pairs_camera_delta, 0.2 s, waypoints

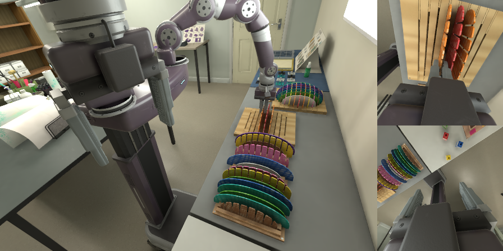R -74 10 241, 13 81 58, -74 47 -48, 94. L 397 -83 922, 14 80 58, 88 16 -44, 10. Base. Camera 613, -13 -81 -58

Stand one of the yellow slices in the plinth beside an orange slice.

R: position x=-1 y=+0 z=+0 rotation rx=+0.0 ry=+0.0 rz=-0.1 | L: position x=-2 y=-7 z=-5 rotation rx=+0.2 ry=+0.0 rz=-0.1 grip=+7 | base forward=+0 left=+0 turn_left=+0.0
